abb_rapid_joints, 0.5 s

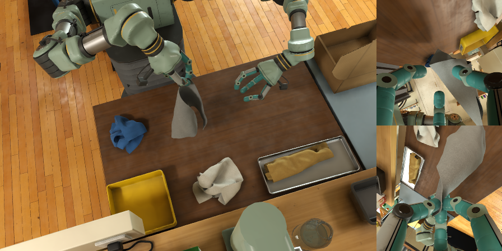R joints 115 9 -72 79 137 -106 -68, 506 90 1181, 23 41 -88, -97 8 -22, 0, tips 0 -6 145, 8 7 146, -5 6 145. L joints 82 72 -80 92 164 -81 -138, 483 292 974, 11 -83 -54, 99 13 -1, 44, tips 0 30 146, 26 -15 147, -26 -15 146. Torso joints 281. Base. Camera 1003 17 1953, -42 5 -91, 27 96 -7
T_ROB_R: MoveAbsJ [114.8,9.2,-72.5,78.7,137.1,-105.7,-68.2], vmax, fine, tool0;
T_ROB_R: g_MoveTo 0.2;
T_ROB_R: Set_thumb [0.0,-6.1,145.3];
T_ROB_R: Set_index [7.5,7.2,146.1];
T_ROB_R: Set_middle [-4.9,6.0,144.9];
T_ROB_L: MoveAbsJ [82.4,71.8,-79.8,92.3,163.6,-81.4,-137.8], vmax, fine, tool0;
T_ROB_L: g_MoveTo 43.6;
T_ROB_L: Set_thumb [0.0,29.9,146.4];
T_ROB_L: Set_index [25.5,-14.8,146.8];
T_ROB_L: Set_middle [-26.0,-14.9,146.4];
Set_torso [280.9];
Set_base [0.0,0.0,0.0];

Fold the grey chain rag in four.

T_ROB_R: MoveAbsJ [112.3,7.6,-68.0,74.4,142.9,-114.2,-87.1], vmax, fine, tool0;
T_ROB_R: g_MoveTo 0.0;
T_ROB_R: Set_thumb [0.0,4.4,139.2];
T_ROB_R: Set_index [2.7,0.9,142.4];
T_ROB_R: Set_middle [-1.9,1.0,142.6];
T_ROB_L: MoveAbsJ [74.0,66.2,-66.3,86.2,164.3,-93.2,-133.4], vmax, fine, tool0;
T_ROB_L: g_MoveTo 43.7;
T_ROB_L: Set_thumb [0.0,29.5,146.4];
T_ROB_L: Set_index [25.6,-14.9,146.7];
T_ROB_L: Set_middle [-26.4,-15.4,146.4];
Set_base [0.0,-0.1,0.0];
